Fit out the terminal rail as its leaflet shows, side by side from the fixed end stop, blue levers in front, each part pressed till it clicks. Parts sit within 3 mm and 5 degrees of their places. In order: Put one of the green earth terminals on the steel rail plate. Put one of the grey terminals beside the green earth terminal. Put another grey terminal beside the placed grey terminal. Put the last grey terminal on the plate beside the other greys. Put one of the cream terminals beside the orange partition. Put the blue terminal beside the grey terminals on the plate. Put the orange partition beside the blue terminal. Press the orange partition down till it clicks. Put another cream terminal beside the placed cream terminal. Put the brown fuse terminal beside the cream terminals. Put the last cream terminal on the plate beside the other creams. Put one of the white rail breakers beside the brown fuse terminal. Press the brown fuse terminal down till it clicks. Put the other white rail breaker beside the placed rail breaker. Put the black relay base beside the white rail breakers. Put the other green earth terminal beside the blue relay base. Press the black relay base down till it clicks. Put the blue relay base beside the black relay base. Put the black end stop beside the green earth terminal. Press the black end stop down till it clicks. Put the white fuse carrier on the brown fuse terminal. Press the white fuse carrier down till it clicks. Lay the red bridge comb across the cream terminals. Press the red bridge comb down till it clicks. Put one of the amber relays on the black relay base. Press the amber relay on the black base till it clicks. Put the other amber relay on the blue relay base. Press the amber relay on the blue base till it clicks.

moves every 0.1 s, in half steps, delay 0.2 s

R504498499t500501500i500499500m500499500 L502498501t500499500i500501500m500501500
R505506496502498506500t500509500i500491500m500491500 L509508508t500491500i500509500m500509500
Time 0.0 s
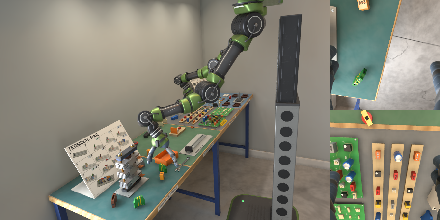C517 R538646744500600500408500540126t500425646i512574647m488574647e591560708 L486646520500600500592500460126t500575645i512426647m488426647e550570552

R508518491506494513500t500512500i500488500m500488500 L514522521t500488500i500512500m500512500
R510522478509482524500t500511499i500489499m500489499 L531548541500498500500t500489500i500511500m500511500
R510516464512468534500t500510499i500490499m500490499 L545568562500496500500t500489500i500511500m500511500
R508498450512452540500t500511500i500489500m500489500 L557584575t500489500i500511500m500511500
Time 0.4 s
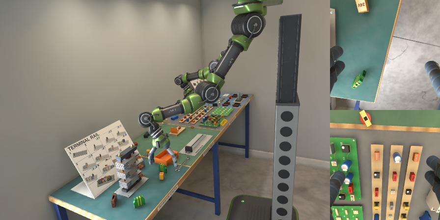C517 R538648743496600502408496538111t500435646i512563647m488563647e593563706 L487649522500600500592500460112t500565646i512436647m488436647e551571552

R508478440510440541500t500512500i500488500m500488500 L562586576501494502500t500489500i500511500m500511500
R506458434509430537500t500512500i500488500m500488500 L559578568t500489500i500511500m500511500
R507446431509424531500t500512500i500488500m500488500 L550560552500496500500t500489500i500511500m500511500
R510440433509422523500t500512500i500488500m500488500 L536540538t500489500i500511500m500511500
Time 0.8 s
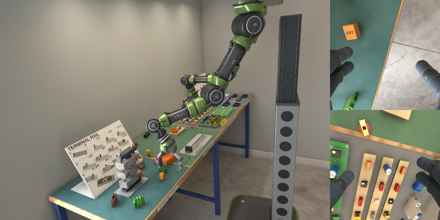C517 R539646734471596502405471505080t500450645i512548647m488548647e614581691 L496664535500600500593500463082t500550646i512451647m488451647e559577559

R512436434509422518500t500503500i500498500m500498500 L520520519500498500500t500489500i500511500m500511500
R517434437512422513500t500515498i500488499m500488499 L509508508t500496500i500503500m500503500
R520434440513420509500t500505500i500495500m500495500 Lt500483497i500513498m500513498
R526432445514420504500t500515497i500487498m500487498 Lt500497499i500503499m500503499
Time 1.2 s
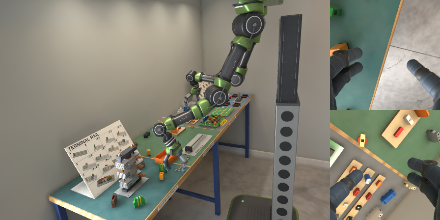C517 R540637724461592493414461467063t500460645i512540647m488540647e623585684 L501669539500600500593500464060t500539646i512462647m488462647e562579561

R531432447515420502500t500498501i500500501m500500501 Lt500484496i500513498m500513498
R535434455518420499500i500502501m500502501 Lt500505501i500498501m500498501
R536434460521418494500i500504501m500504501
R537434469522418489500
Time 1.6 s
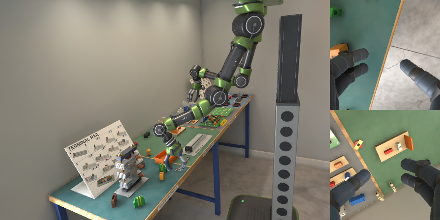C517 R544626714464592483440463429045t500469645i512531646m488531646e630588679 L501669539500600500594500465039t500527644i512471645m488471645e562579561

R537434477525420486500
R535434486527420484500
R532434495530422481500
R521436507531426478500
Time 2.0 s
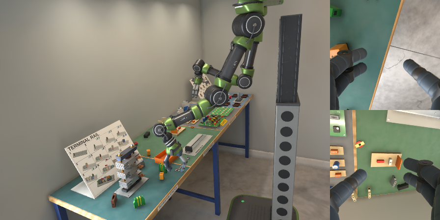C517 R550615709478596482478477405052t500465646i512534647m488534647e634589676 L501669539500600500594500465051t500535645i512467647m488467647e562579561

R503440518531434477500
R487450527525448480500
R475464528517466487500
R474480524508482493500
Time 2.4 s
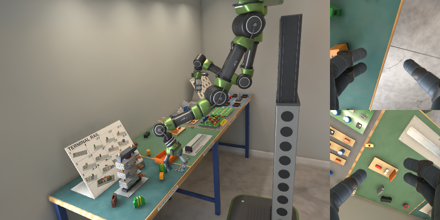C517 R553605710495600494517495402052t500465646i512534647m488534647e633589675 L501669539500600500594500465052t500535645i512466647m488466647e562579561

hold
hold
R502498501500500500500
hold
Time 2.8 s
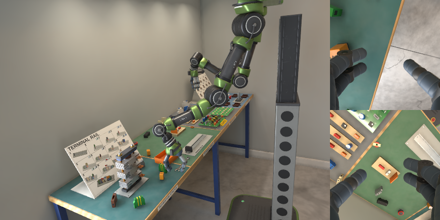C517 R549601714500600500528499404052t500465646i512534647m488534647e627587677 L501669539500600500593500465052t500535645i512466647m488466647e562579561

hold
hold
hold
hold
L503496503
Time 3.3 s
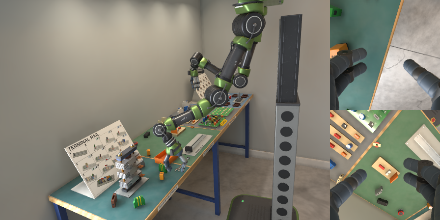C517 R549601714500600500528499404052t500465646i512534647m488534647e627587677 L501669539500600500594500465052t500535645i512466647m488466647e562579561

hold
hold
hold
hold
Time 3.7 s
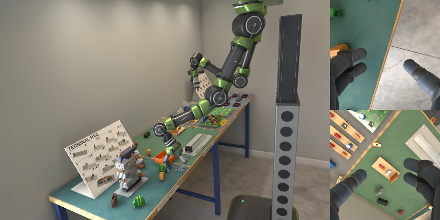C517 R549601714500600500528499404052t500465646i512534647m488534647e627587677 L501669540500600500594500465052t500535645i512466647m488466647e563579561

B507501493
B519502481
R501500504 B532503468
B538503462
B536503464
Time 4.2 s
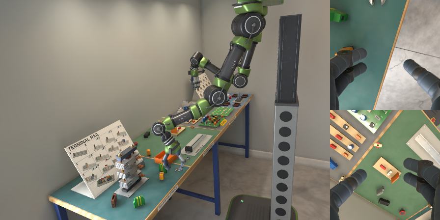C517 R549600717500600500525500403052t500465646i512534647m488534647e623587680 L495668545500600500592501461052t500535645i512466647m488466647e554579567

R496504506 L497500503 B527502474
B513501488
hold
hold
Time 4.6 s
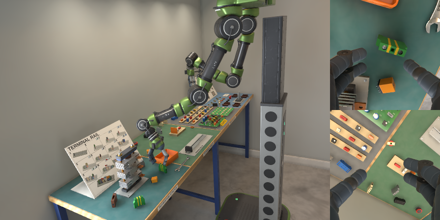C517 R543602732501600499517499401052t500465646i512534647m488534647e618587685 L475670564501600500589499454052t500535645i512466647m488466647e540579577

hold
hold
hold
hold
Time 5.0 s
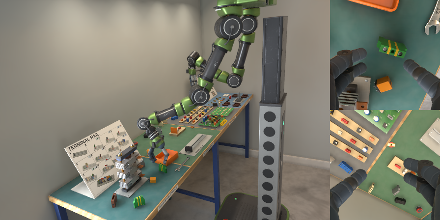C517 R548600730500600500516500401052t500465646i512534647m488534647e619587685 L478668563500600500588501453052t500535645i512466647m488466647e541580578

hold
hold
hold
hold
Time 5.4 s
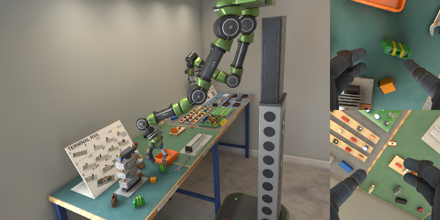C517 R544602732501600499516499401052t500465646i512534647m488534647e618587685 L475669565501600500588499453052t500535645i512466647m488466647e540579578

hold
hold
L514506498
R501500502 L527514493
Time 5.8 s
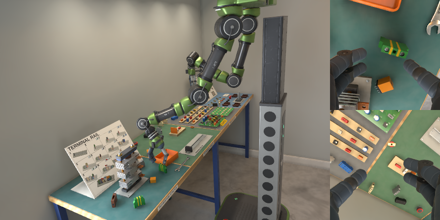C517 R546601731500600500516500401052t500465646i512534647m488534647e618587685 L477669564500600500588500453052t500535645i512466647m488466647e540579578

L531522491
L519524494t500497500i500503500m500503500
L510524498t500494499i500505499m500505499
L504520500t500497500i500503500m500503500
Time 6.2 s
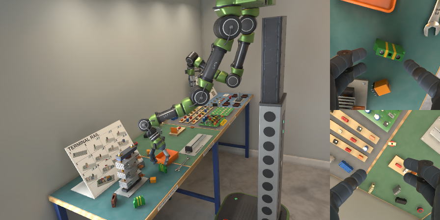C517 R545601731500600499516499401052t500465646i512534647m488534647e618587685 L479671563500600500588500453052t500535645i512466647m488466647e543581578

L503516501t500495500i500505500m500505500
L500510500t500496500i500505500m500505500
L502504499t500495500i500505500m500505500
Lt500494499i500505499m500504499
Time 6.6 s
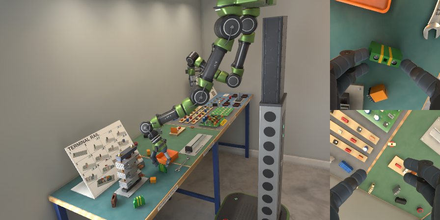C517 R546601731500600500516499401052t500465646i512534647m488534647e618587685 L480675563500600500588500453043t500531645i512470647m488470647e542580577

L507498497t500481494i500514496m500513496
L507496497t500471488i500524492m500521493
L507490497t500476490i500523492m500516494
L504484500t500482494i500524493m500508498
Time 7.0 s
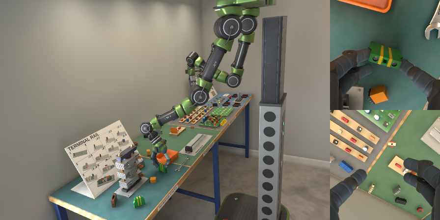C517 R546601731500600499516499401052t500465646i512534647m488534647e618587685 L480676563500600500588500453033t500526645i512472647m488478645e541580577

L503474501t500491498i500523495m500498502
L503470501t500495500i500520496m500493504
L504474500t500498500i500517496m500491503
Lt500498500i500513497m500491503
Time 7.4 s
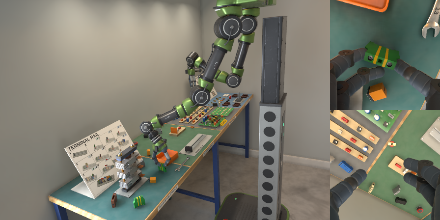C517 R546601731500600500516499401052t500465646i512534647m488534647e618587685 L481674563500600500588500453023t500520643i512468647m488492641e543581577

Lt500499500i500511498m500493502
Lt500499500i500509499m500494502
Lt500499500i500508499
Li500507498
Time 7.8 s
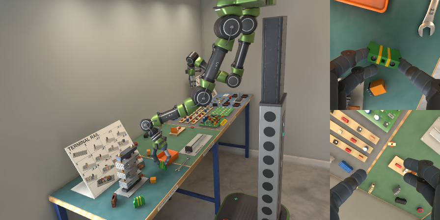C517 R546601731500600499516499401052t500465646i512534647m488534647e618587685 L481671563500600500588500453031t500525645i512472647m488482645e545582578

L500486500i500506498m500498500
L502464499499500503500
L508442508500508511500t500493498i500509498m500502499
L518428523504522524500t500487496i500514497m500507498
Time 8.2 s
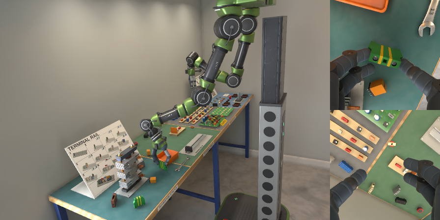C517 R546601731500600499516499401052t500465646i512534647m488534647e618587685 L481670563500600500588500453034t500527646i512473647m488479646e545582578

L530430546507542532500t500480493i500519494m500512496
L538444569513558531500i500521494
L544462588515570524500t500483494
L545474594516576517500t500487496i500520495m500501500
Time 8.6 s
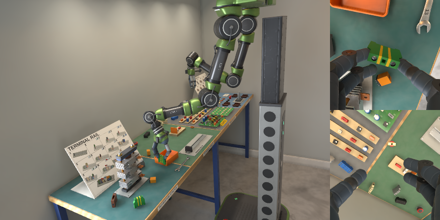C517 R546601731500600500516499401052t500465646i512534647m488534647e618587685 L483659567488599503580512441027t500523644i512471647m488486643e564588580

L546482596514580513500t500490497i500519495m500498501
L548484592513582510500t500492498i500518495m500497502
L553486588510584509500t500493499i500517496m500497502
L559486581509584507500t500493499i500516496m500497501
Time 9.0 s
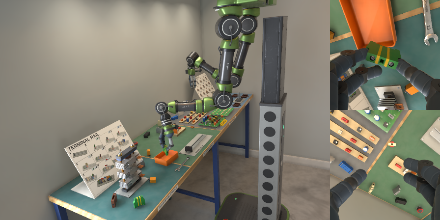C517 R546601731500600499516499401052t500465646i512534647m488534647e618587685 L489655581482597517551524417025t500522644i512470648m488489643e576590581

L563486575507584506500t500493498i500515496
L563486571505586507500t500494498i500514496m500497500
L565488566502586506500t500495499i500513497m500497501
L565490561501588506500i500514497
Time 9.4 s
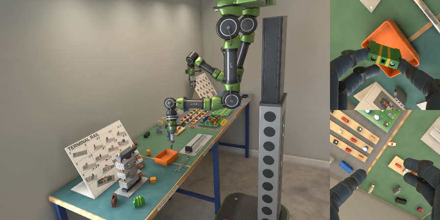C517 R546601731500600499516499401052t500465646i512534647m488534647e618587685 L498653596489595529506530405028t500524645i512471647m488486644e588590580

L567490554499590507500t500491498i500516496m500501500
L564490549497590508500t500490497
L564492542493592509500i500515496
L560494539492592512500t500491498i500513497m500499500
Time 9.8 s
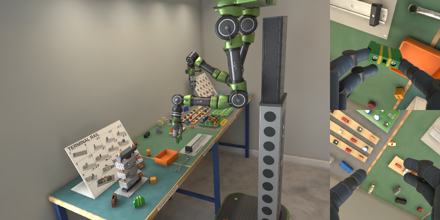C517 R546601731500600499516499401052t500465646i512534647m488534647e618587685 L509651607502595531457529414030t500525646i512472647m488483645e597589576

L558496534490594513500t500492498m500499500
L553498532488594514500i500513497
L547500528486594517500
L540504528485596520500i500514496
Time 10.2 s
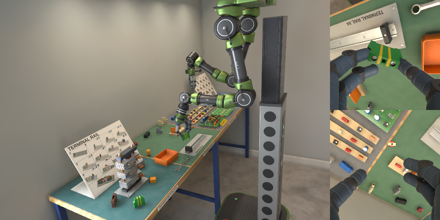C517 R546601731500600499516499401052t500465646i512534647m488534647e618587685 L520650614512597521414521453030t500525645i512472647m488484645e605587569

L532512528485592522500
L522520530485584522500
L509528527489566520500
L499534524493546514500
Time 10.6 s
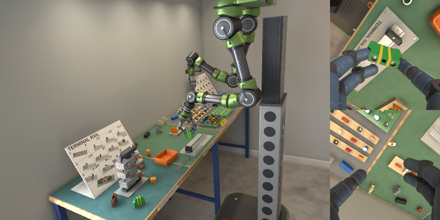C517 R546601731500600499516499401052t500465646i512534647m488534647e618587685 L526651618510599507401510498030t500525645i512472647m488484645e607586564

L494530518497526508500
L496520511
hold
hold
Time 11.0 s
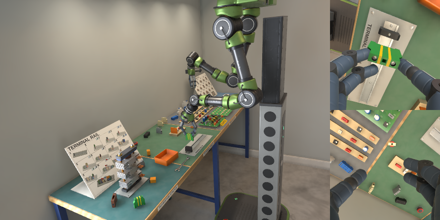C517 R546601731500600499516499401052t500465646i512534647m488534647e618587685 L526657623502600499405502530030t500525645i512472647m488484645e606586562

hold
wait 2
L501498497
hold
hold
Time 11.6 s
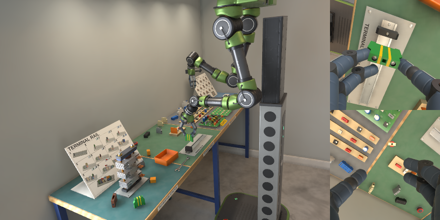C517 R546601731500600499516499401052t500465646i512534647m488534647e618587685 L526657623501600500405501531030t500525645i512472647m488484645e606586562

hold
L501518497
L502538495
L502558495
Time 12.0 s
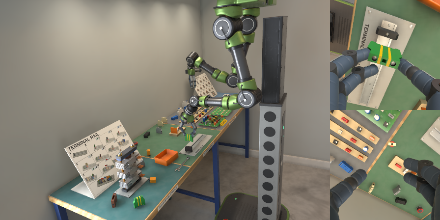C517 R546601731500600499516499401052t500465646i512534647m488534647e618587685 L526658623501600500405501531030t500525645i512472647m488484645e606586562

L502566495
L500562496
L499552494500498500500
L498538494
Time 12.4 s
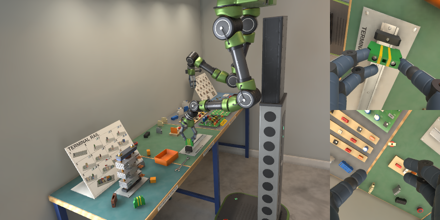C517 R546601731500600499516499401052t500465646i512534647m488534647e618587685 L526667622502600499405502531030t500525645i512472647m488484645e605586563

L500528496
L501524497
L501524497
L501526497
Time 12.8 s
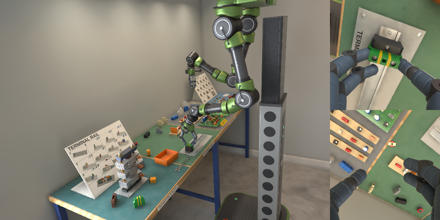C517 R546601731500600499516499401052t500465646i512534647m488534647e618587685 L525673621502600499405502530030t500525645i512472647m488484645e604587565

L503530497t500491498m500502500
L503528497t500487496i500518497m500504499
Lt500492498i500516498m500501500
R497500499 Lt500495499i500512499m500496501
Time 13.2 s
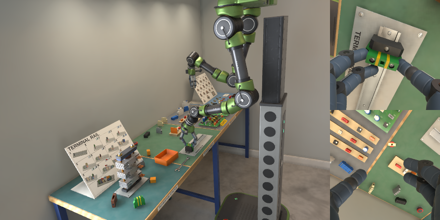C517 R546601731500600499516499401052t500465646i512534647m488534647e618587685 L525675621501600499405501530029t500523644i512469646m488485644e602587566

Lt500498500m500494501
Li500513499
hold
L505516496t500498500i500506500m500501500
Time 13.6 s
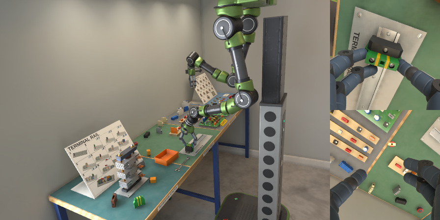C517 R546601731500600499516499401052t500465646i512534647m488534647e618587685 L525675621501600499405501530031t500523644i512468646m488482645e602587566

L506504498t500499500i500500501m500502500
L507496497t500501500i500498500m500501500
L509492496t500502500i500496500m500498500
L511482495t500503500i500495500m500496500
